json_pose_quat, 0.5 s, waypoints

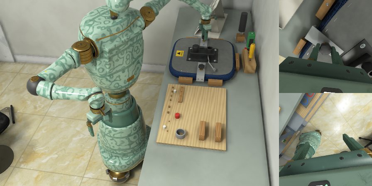R 358 -407 202, -1 0 -100, 0 -100 0, 110. L 178 732 96, 0 0 -100, 86 -52 0, 37. Base. Camera 1296 -1009 1367, -55 51 -66, 72 69 -6
{"right": {"position": [0.358, -0.407, 0.202], "rotation": [0.001, -1.000, -0.002, 0.003], "gripper": 0.110}, "left": {"position": [0.178, 0.732, 0.096], "rotation": [0.000, -0.871, -0.492, -0.003], "gripper": 0.037}, "base": [0.000, 0.000, 0.000]}

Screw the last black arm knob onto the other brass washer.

{"left": {"position": [0.178, 0.733, 0.093], "rotation": [0.002, -0.998, 0.070, 0.001], "gripper": 0.027}}
